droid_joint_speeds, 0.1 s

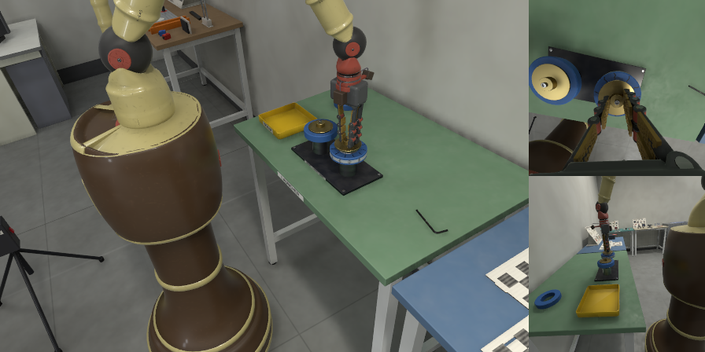R joints 11 33 18 100 0 28 139, 585 -103 138, 0 0 -100, 51 -86 1, 26. Torso joints 386. Base. Camera 220 -1014 782, 9 78 -62, 97 -20 -11

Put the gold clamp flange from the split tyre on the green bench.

[0.00, -0.04, -0.01, 0.01, 0.00, 0.03, 0.00, 0.84, 0.000, 0.000, 0.000, 0.00]
